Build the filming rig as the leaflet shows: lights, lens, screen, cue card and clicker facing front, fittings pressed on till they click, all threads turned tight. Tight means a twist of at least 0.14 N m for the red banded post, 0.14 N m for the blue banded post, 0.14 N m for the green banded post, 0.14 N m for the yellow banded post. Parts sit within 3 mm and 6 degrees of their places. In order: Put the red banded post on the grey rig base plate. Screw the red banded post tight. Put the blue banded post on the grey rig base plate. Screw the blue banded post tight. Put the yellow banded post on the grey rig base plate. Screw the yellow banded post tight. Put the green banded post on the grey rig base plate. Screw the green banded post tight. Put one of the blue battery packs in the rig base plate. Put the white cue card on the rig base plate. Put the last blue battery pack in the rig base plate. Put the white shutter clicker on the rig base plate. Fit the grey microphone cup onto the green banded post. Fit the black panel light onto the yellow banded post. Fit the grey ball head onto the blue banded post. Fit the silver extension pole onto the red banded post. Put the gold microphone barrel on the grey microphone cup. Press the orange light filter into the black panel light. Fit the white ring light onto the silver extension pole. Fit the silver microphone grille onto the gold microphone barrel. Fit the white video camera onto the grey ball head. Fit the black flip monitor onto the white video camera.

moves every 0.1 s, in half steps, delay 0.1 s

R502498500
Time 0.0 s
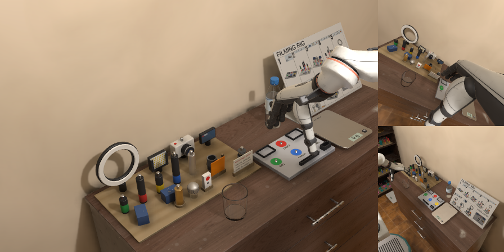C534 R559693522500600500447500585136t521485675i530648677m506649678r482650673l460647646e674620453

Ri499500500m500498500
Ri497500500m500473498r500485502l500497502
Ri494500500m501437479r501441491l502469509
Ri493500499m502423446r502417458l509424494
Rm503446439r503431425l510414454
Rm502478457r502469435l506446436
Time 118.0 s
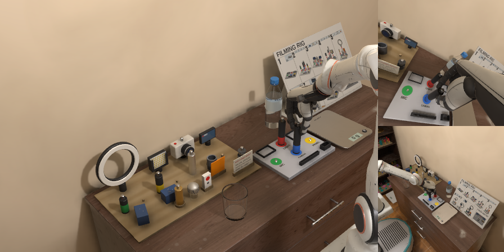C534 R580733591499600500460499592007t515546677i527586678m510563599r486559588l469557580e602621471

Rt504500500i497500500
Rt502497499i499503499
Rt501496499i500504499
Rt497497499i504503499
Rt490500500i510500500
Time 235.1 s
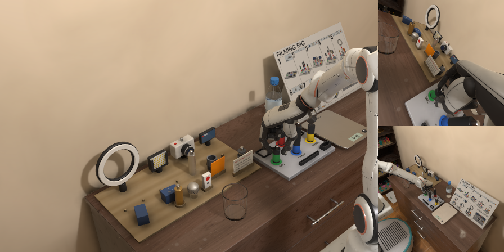C534 R560748579499600500407499537014t515542676i528591677m510563600r486558589l469557580e599625487

Rt491509500i509492500
Rt499509500i501492500
Rt506509499i496491498
Rt508509499i495491498
Rt508505499i496494498
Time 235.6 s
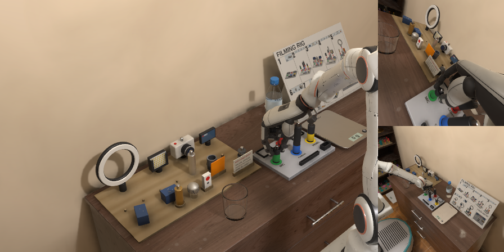C534 R560748579499600500407499537000t505553676i538580677m510563600r486558589l469557580e599625487

Ri496494498
Rt509504499i495495498
Rt510504499i494495498
Rt512504498i493495497
Rt513505498i493495497
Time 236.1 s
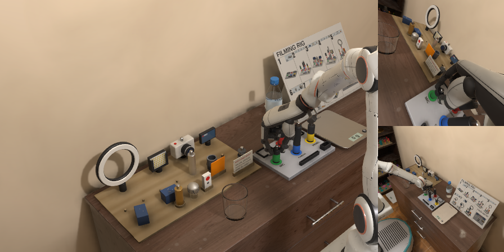C534 R560748579499600500407499537003t509549676i533583678m510563600r486558589l469557580e599625487

Rt512507498i493494497
Rt511508498i494492497
hold
Rt504499500i498501500
Rt503496500i500504500
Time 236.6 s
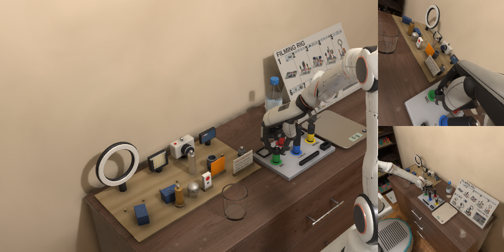C534 R560748579499600500407499537008t520545677i522587678m510563600r486558589l469557580e600625487

Rt501496500i501504500
Rt494499500i506502500
Rt487503499i512498500
R500500498t484507500i515493500
Rt488509500i512491500
